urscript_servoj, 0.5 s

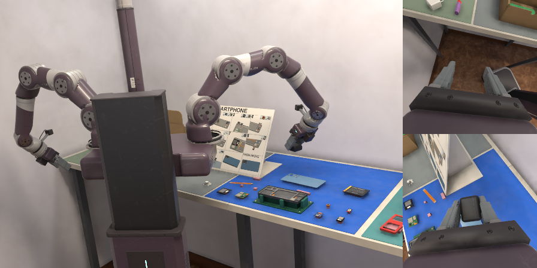R joints 68 38 34 74 -134 -59 -141, 338 -502 143, 49 42 -76, 64 -77 -1, 45. L joints 76 41 26 94 -124 -49 -155, 279 487 115, 56 -33 -76, -51 -86 0, 66. Torso joints 808. Base. Camera -1381 -431 716, 95 17 -28, 15 -98 -10
servoj([1.1792, 0.6637, 0.5929, 1.2954, -2.3373, -1.0236, -2.4579]) # right
rq_move(132) # right
servoj([1.3249, 0.7186, 0.4509, 1.6371, -2.1712, -0.8549, -2.7035]) # left
rq_move(75) # left
set_torso([0.808])
set_base([0.000, 0.000, 0.0000])

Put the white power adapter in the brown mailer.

servoj([1.1776, 0.6575, 0.5956, 1.3012, -2.3347, -1.0204, -2.4601]) # right
rq_move(161) # right
servoj([1.3245, 0.7249, 0.4480, 1.6307, -2.1745, -0.8571, -2.6983]) # left
set_base([-0.010, 0.074, -0.1296])
